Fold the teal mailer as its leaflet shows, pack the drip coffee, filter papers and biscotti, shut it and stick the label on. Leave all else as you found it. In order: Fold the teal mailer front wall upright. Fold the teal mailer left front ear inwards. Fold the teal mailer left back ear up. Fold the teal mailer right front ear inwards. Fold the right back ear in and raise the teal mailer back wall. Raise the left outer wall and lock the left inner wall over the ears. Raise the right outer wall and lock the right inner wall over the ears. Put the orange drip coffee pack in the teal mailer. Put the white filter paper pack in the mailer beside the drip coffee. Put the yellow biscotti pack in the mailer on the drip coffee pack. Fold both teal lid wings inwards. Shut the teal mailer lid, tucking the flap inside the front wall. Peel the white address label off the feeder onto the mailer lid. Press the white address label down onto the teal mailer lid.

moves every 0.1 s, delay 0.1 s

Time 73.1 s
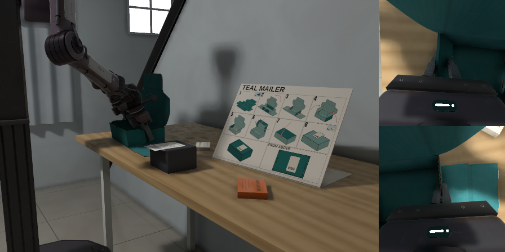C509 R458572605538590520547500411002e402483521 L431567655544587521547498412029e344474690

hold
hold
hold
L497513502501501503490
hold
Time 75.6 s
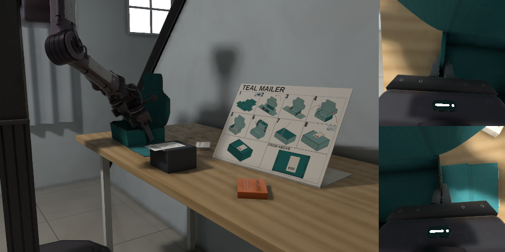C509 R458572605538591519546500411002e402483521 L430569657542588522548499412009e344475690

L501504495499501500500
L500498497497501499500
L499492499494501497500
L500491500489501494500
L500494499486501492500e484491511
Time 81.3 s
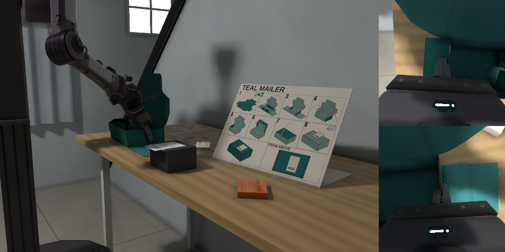C509 R457573605537591520547500412002e402483521 L428555656541588522547500412000e339471694

hold
hold
L500504499
L500507499
L499507500
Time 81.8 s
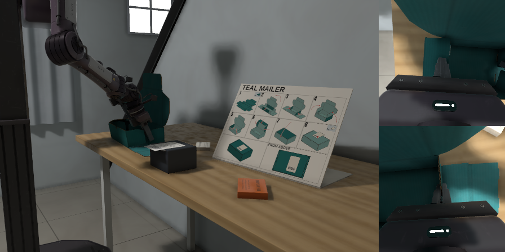C509 R457573605537591520547500412002e402483521 L428557655541588522547500412000e340472694

hold
L499497501
L498490502499501500514e496495505
L496481506490502498500e477489510
L492476513481502495530e461481515
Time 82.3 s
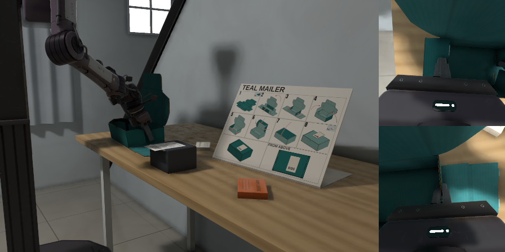C509 R457573605537591520547500412002e402482521 L427551657544589512546489412000e335469696

L488480521476503495500e462474519
L487486525473504496540e472469521
L487493526472505497528e482470519
L488497527473505497527
L488500528474504498500
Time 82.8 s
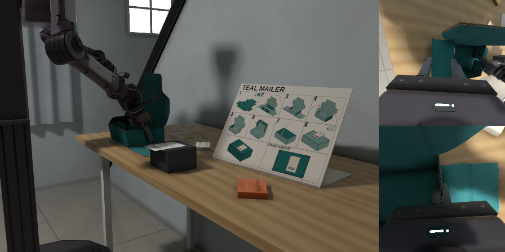C509 R457573605537591520547500412002e402482521 L420546672549580465537445425060e321455706

L489500526477504499500
L493499515487502499500
hold
L500499498499500500500
hold
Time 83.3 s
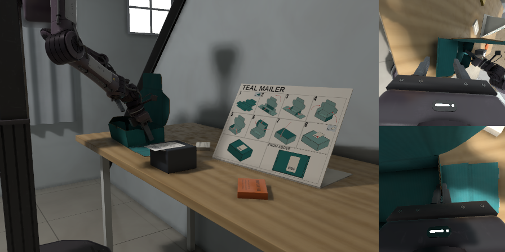C509 R457573605537591520547500412002e402482521 L417546678548572451535433435060e322453707

hold
L506511492493502498497
L512522485486504495496
L515525481483504494500
L516524480484504495500
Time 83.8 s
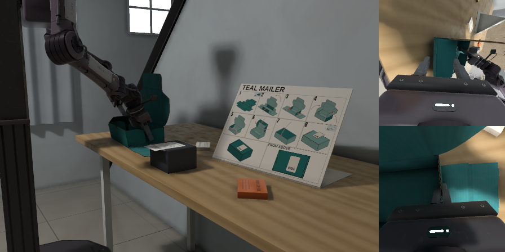C509 R457573605537591520547500412002e402482521 L423555671550557435527418449056e331462703

L516521478489503497500
L516518478497501499500
L512509480508498503500
L508499483517496505500
L506495486521494505500
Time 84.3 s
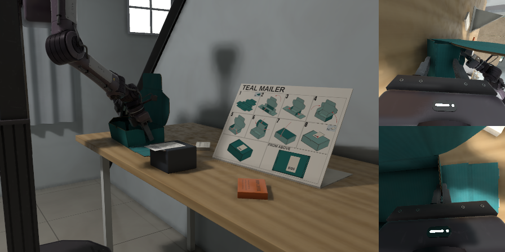C509 R457573605537591520547500412002e402482521 L429561662549561438528422445057e338469697

L506496487523493505500
L507498488523493505500e491501499
L507499488523494504500e499504496
L506500489523495503500e503507492
L504502490522496503500e508510489
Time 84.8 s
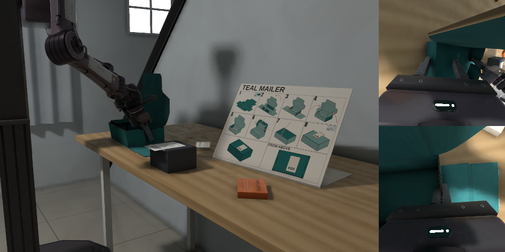C509 R457573605537591520547500412002e402482521 L433560655548585480542458420057e333470695

L503505492522497503500e512511488
L503507494522498503497e515511488
L501508497519498502500
L499509500516499502500
L498511502513500501494
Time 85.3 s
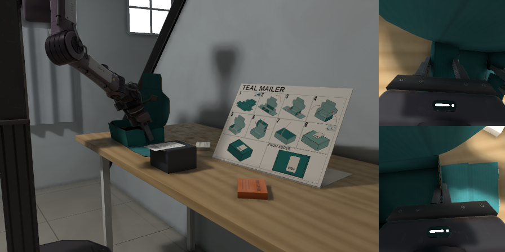C509 R457573605537591520547500412002e402483521 L434564654545589513547490412055e340475690

L497513503512500499482
L497513503509500498500
L497513501506500498490
L496514502
L495513502501501501490
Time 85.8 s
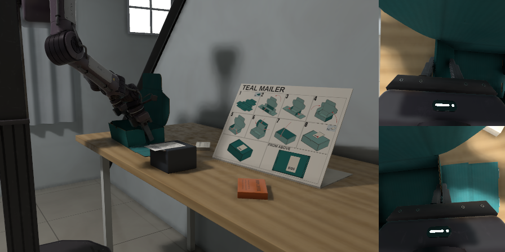C509 R457573605537591520547500412002e402483521 L433566655548584525548499412038e345475689

L494514504501501502490
L492515505500501502490
L492514507500501503490
L491514508501501503490
L491513507501501503490
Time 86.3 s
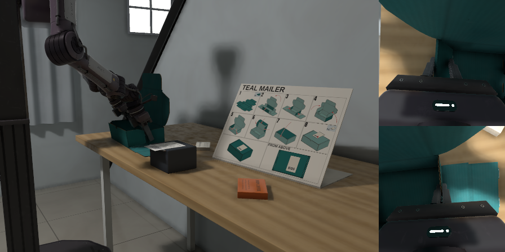C509 R457573604537591520547500412002e402483521 L433567656550584524547497412033e344475689

L492513507501501504490
L492512507
hold
hold
L492512506502501503490
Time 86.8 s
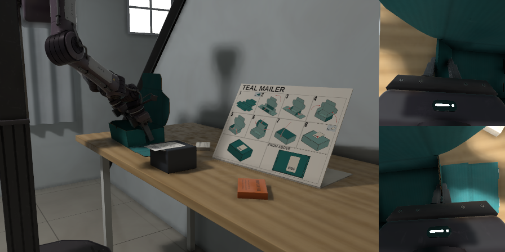C509 R457573604537591520547500412002e402483521 L433567656549584524547497412030e344475689

hold
L492511506501500503490
L492511506501500504490
L492510506501501504490
hold
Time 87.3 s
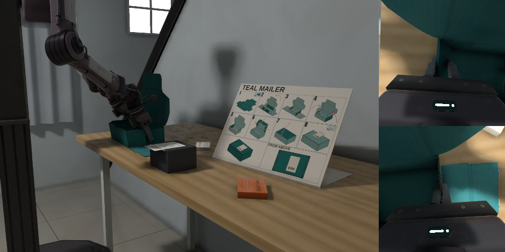C509 R457573604537591520547500412002e402483521 L433567656549584524547497412027e344475689

L493510505
hold
L493510505502501503490
hold
L493509504501500503490
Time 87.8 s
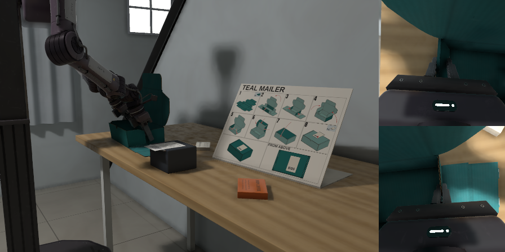C509 R457573604537591520547500412002e402483521 L432567657549584524547498412024e344475689

L493509504501500503490
L494508503501501503490
L494508503501501503490
L494508503501501502490
hold
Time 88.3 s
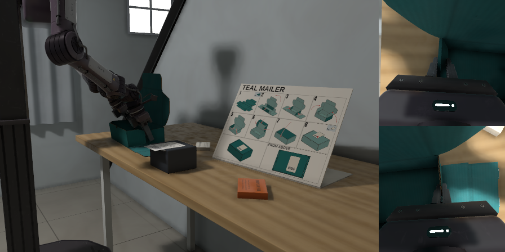C509 R457573604537591520547500412002e402483521 L432568657549584525548498412019e344475689

hold
hold
hold
L495506501501501503490
L495506501
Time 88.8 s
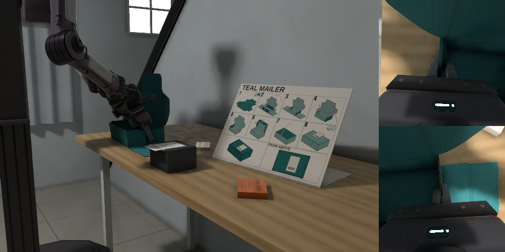C509 R457573605537591520547500412002e402483521 L432568658548584525548499412015e344475689

L496506500500501502492
L496505500500501502493
L496505499500501502494
L497504498500501502495
L497504498500501502495
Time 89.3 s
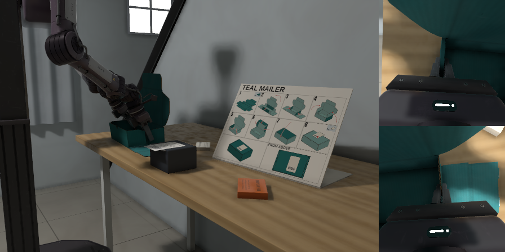C509 R457573605537591520547500412002e402483521 L432569658548584525548499412009e344475689

L497502498499501501495
L497496498496501499500
L498491498492502497500e489493510
L500492498488502494500e485490513
L500495497487502494495
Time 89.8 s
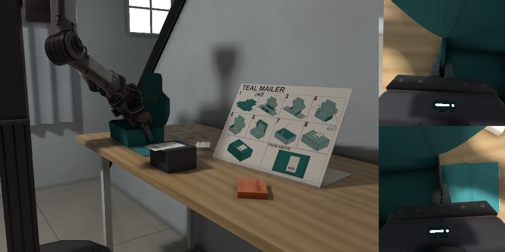C509 R457573605535591521548502412002e401483521 L431567658550584521548493413012e341474691

L499497497494502497494
L500497498501502501494
L500498498506502503494
L500498498506502503494
L500498498502502502495
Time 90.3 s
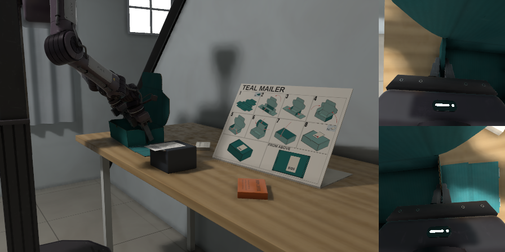C509 R457573605536591521547502412002e401483521 L431567658547585526548500412010e343474690

L500499498499502500495
L499499498499501499495
hold
hold
hold
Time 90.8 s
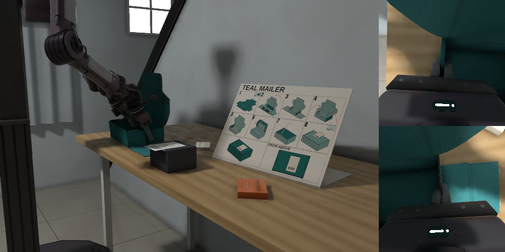C509 R457573605536591521547502412002e401483521 L431567658546585527548502412009e344475690

L500501498498502499506
L500504498
L499508498
L499512497
L498514498
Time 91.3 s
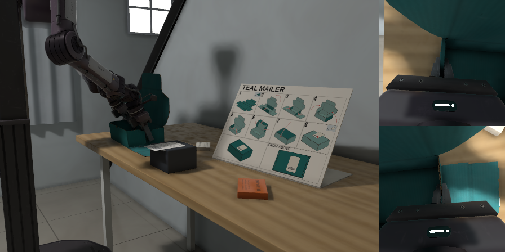C509 R457573605537591520547500412002e402483521 L431569658547584526548500412009e344475689

L498520498500501501506
L498522498
L498520498
L498518498
L498517498
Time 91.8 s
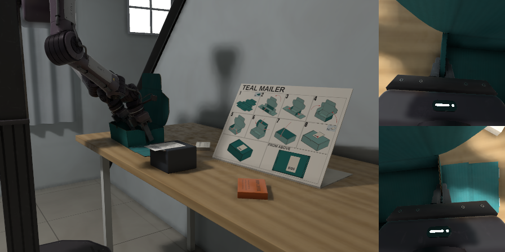C509 R457573605537591519547500412002e402483521 L431574658547584526548500412009e345477686

L498517498
L499517498
L499516498
hold
L499515498500502499500
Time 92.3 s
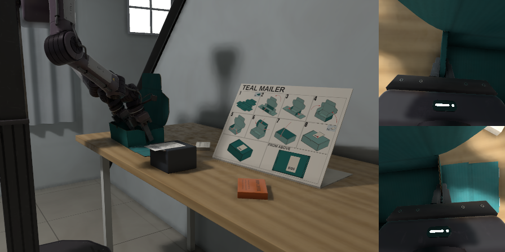C509 R457573605537591519547500412002e402483521 L431575658546585525548500412009e345477686

hold
hold
hold
hold
hold
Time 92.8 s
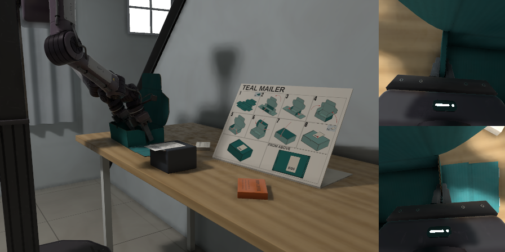C509 R457573605537591519547500412002e402483521 L431575658546585525548500413009e345477686

hold
hold
hold
hold
hold
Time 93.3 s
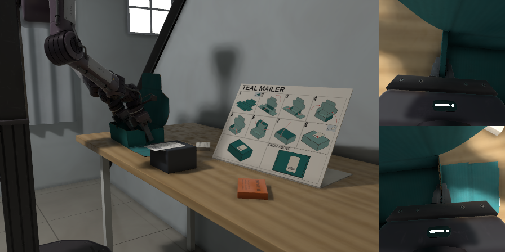C509 R457573605537591519547500412002e402483521 L431575658545585525548500413009e345477686

hold
hold
hold
hold
hold
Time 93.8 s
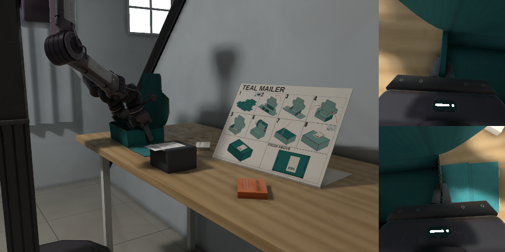C509 R457573604537591519547500412002e402483521 L431575658545585525549500413009e345477686

hold
hold
hold
hold
hold
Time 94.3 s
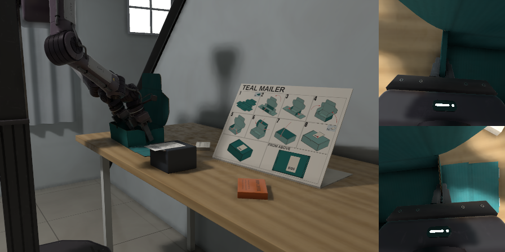C509 R457573604537591519547500412002e402483521 L431575658545586525549500413009e345477686

hold
hold
hold
hold
hold
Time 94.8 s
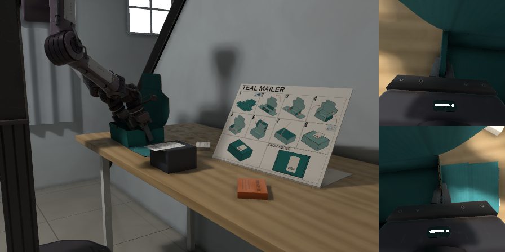C509 R457573604537591519547500412002e402483521 L431575658545586525549500413010e345477686

hold
hold
hold
hold
hold
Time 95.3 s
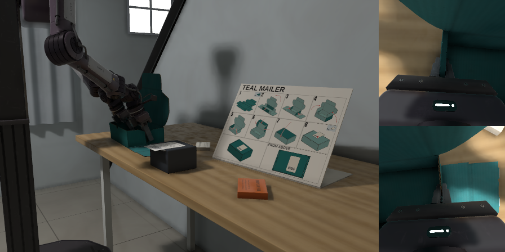C509 R457573604536591519547500412002e402483521 L431575658545586525549500413010e345477686

L500515499
L500517499
hold
hold
L499512499
L499507499
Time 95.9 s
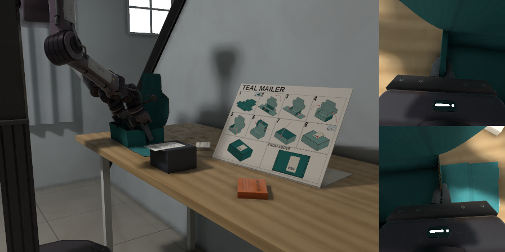C509 R457573604537591519547500412002e402483521 L431575658545586525548500413010e345477686

L499502499e502498503
L500499499
L500498498
hold
hold
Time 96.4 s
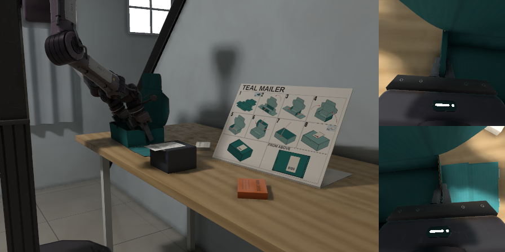C509 R457573604536591519547500412002e402483521 L431575658545586525548500412010e345477687

hold
L499498498501501498512
L499496498
hold
L500498499
hold
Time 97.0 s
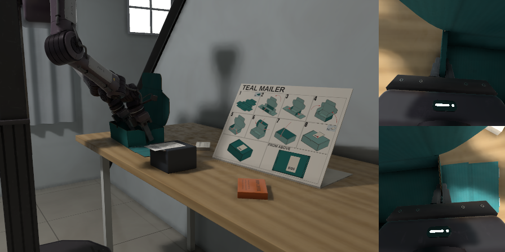C509 R457573604536591519547500412002e402483521 L431574657546585525548500412022e345476687

hold
L500501501500501499500
hold
L499500500
hold
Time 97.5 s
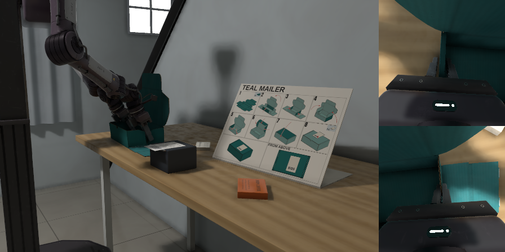C509 R457573604536591519547500412002e402483521 L431574658547585525547500412022e345476687

hold
R500500500500500500500
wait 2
R499500500
R499499499
hold
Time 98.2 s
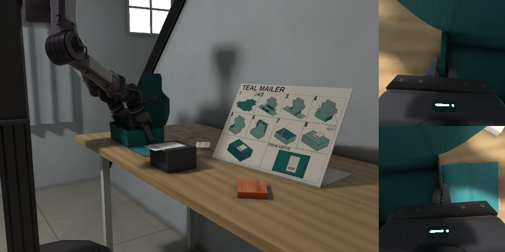C509 R457573604536591519547500412002e402483521 L431574658547585525547500412022e345476687

hold
hold
R499500501500500500523 L499500499500500500479
R499501501 L497500499500499500500
R498500500 L496500498
R496493499 L497500498500499500500
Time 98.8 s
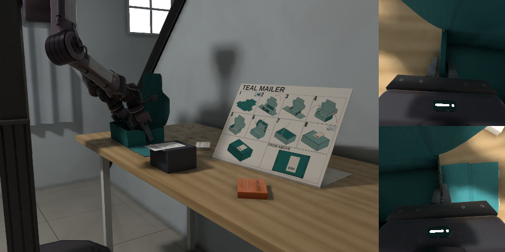C509 R457572604536592519547500412019e402483521 L430574657547585525548500412012e345476687

R494482497 L498499499
R492471495
R490465493 L498499500
R491464489501500500500 L495500507
R494468485502500501494 L491500514
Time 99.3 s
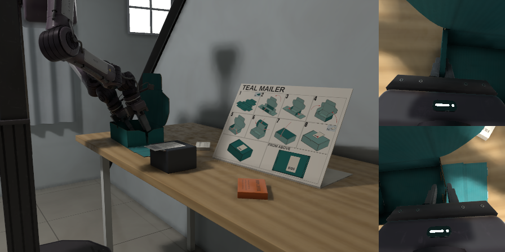C509 R453555600535591520547501412025e399478512 L429574659547585525548500412009e344476688

R501482481505499505500 L489499519
R506496477509498509500 L488499521
R511506475511497512500e477502506 L487499524
R517513476513497514500e500508514 L486500525
R522517479513497516500 L487500524
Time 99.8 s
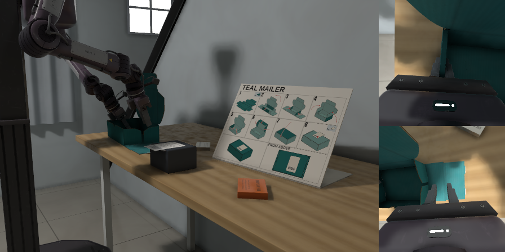C509 R458555589519591536548524416025e389478510 L422574670546585525548500412009e337471694

R523519482513496517500 L488500521
R521520485513496516488 L492500513
R518523488512496516500 L496500505
R512525492511497515495e553498518 L498499501
R505526498509498512500e548495519
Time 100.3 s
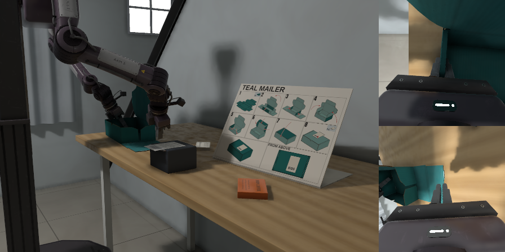C509 R469569582488580559540559430000e413480520 L419574677546585525548500412009e334469697

R500527501506498509500e545494522
R498518501503498506500e531495517
R498507499e513497508
hold
hold
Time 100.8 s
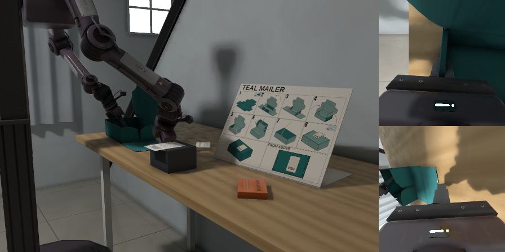C509 R469575583481576563537565433000e425478526 L419574677546585525548500412009e334469697

hold
hold
hold
R498498500
R497498500
hold
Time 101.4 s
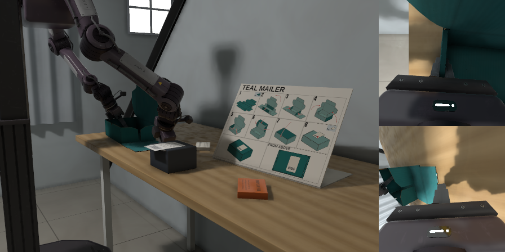C509 R469575583481576562537564433000e425478525 L419574677547585525548500412009e334469697

hold
hold
L499500501497500498500
R498499501 L498499501495500497500e498495505
L498499501495500497500
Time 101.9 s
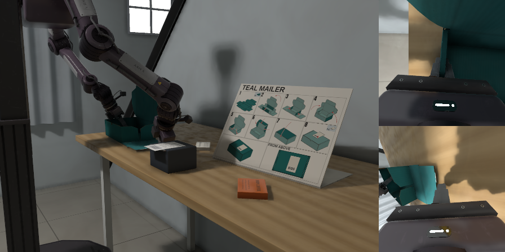C509 R468575583481576562537564433000e424478525 L419574677549585522548495412009e333468698

R497499502 L499499501495500497500
R492499512502500501500
R487496522503500502500
R487488520504500503500 L500499499499500499500
R491479513506499504500
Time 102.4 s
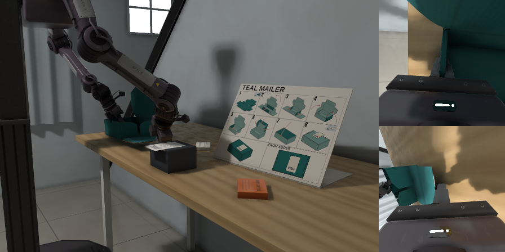C509 R465573590479573565535568435000e422480527 L419574678550584519548491413009e332467698

R492473513508499505500 L500499498502500501500
R491470515509499505510 L500499498504500502500
R489471518506499504509 L500499497505500503500
R488473521503500502529e490501492 L500500498505500503500
R486477523e490501493 L500502499504500502500
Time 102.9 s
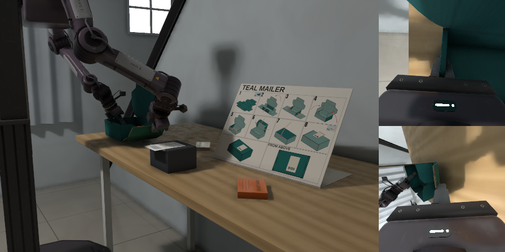C509 R459557600473563573530577444010e418480524 L419574677547585525548499412009e334468697

R484483524501500500539e490504501 L499503499
R484489525502500501500
R484493527502500501540 L498503500500500500500
R483498530501499501535
R482500533
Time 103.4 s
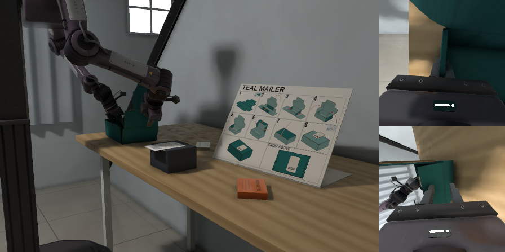C509 R451553614472561574530579446053e413483527 L419574677547585525548500412009e334469697

R485503528499501498500
R487505522497503495500
R490508516493504491500
R492510512489505488500
R495510507484507483500
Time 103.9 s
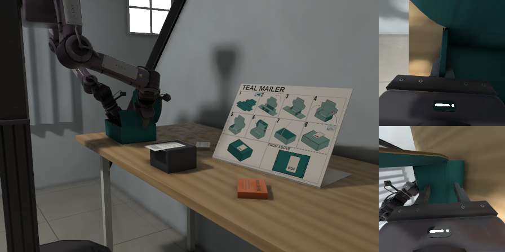C509 R445556625484571568535569437059e404485530 L419574677547585526548500412009e334469697

R497509503482507479500 L498503499
R498508501482506478500
R499509500482505479500
R500509498483504479500
R501510496484503479495
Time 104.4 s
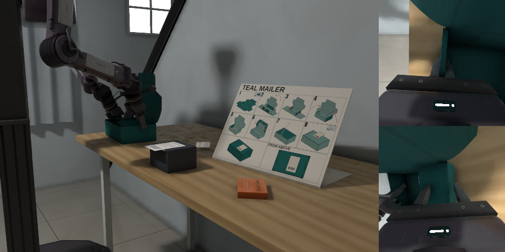C509 R445561627525588539547524415060e397485526 L419574677547584526548500412009e335469697

R501511494487502481500
R501511493489501485480
R501511494492501489500
R502511495495501492491
R501514497496500498500
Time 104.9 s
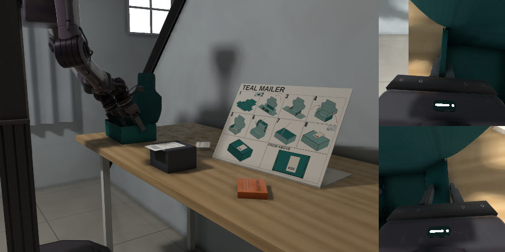C509 R445565625545585526548502412033e405485531 L419574677547585525548500412009e335469697

R499518500496499504489
R500514499497500504500
R500506498499500502476
hold
R500503498499499501500
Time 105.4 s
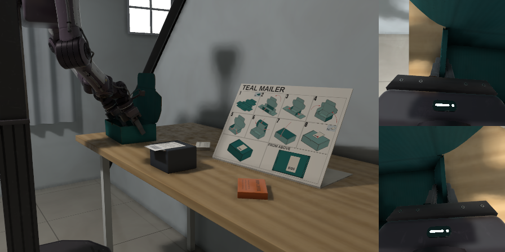C509 R445569625542588524547501412021e404486532 L419574677547585526548500412009e335469697

hold
hold
hold
hold
R501501496501499501500
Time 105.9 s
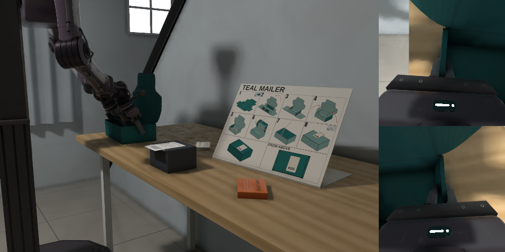C509 R445569625541588524548502412020e404486532 L419574677547585526548500412009e335469697

R502499494504499503500
R502498495507499505500
R501499497509500505500e496497487
R500500498503500501500
R501499499496500497500
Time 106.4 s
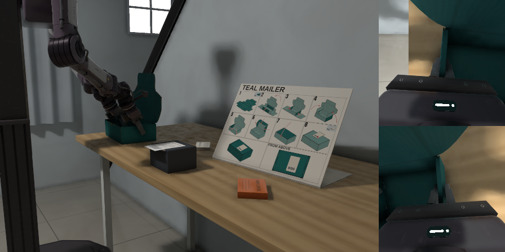C509 R446569623536588532548512413013e402485526 L419574677547585525548500412009e335469697

R501500500492499496500
R501500499490500495500
R500500499493500496500
hold
hold
